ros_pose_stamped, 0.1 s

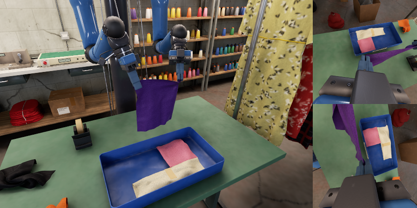R 512 -95 279, 27 23 -93, 96 -7 26, 6. L 508 106 277, 61 -28 -74, -42 -91 1, 2. Base. Camera 1117 -287 548, -79 36 -49, 42 91 -1
right_pose: {position: {x: 0.5120, y: -0.0947, z: 0.2787}, orientation: {x: 0.708, y: 0.682, z: 0.181, w: 0.011}}
right_gripper: {position: 0.0056}
left_pose: {position: {x: 0.5077, y: 0.1056, z: 0.2774}, orientation: {x: 0.912, y: -0.200, z: 0.349, w: 0.080}}
left_gripper: {position: 0.0018}
base: {forward: 0.0000, left: 0.0000, turn_left: 0.000}

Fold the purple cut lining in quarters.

right_pose: {position: {x: 0.5122, y: -0.0946, z: 0.2785}, orientation: {x: 0.708, y: 0.682, z: 0.181, w: 0.011}}
right_gripper: {position: 0.0045}
left_gripper: {position: 0.0029}
base: {forward: -0.0001, left: 0.0000, turn_left: 0.000}
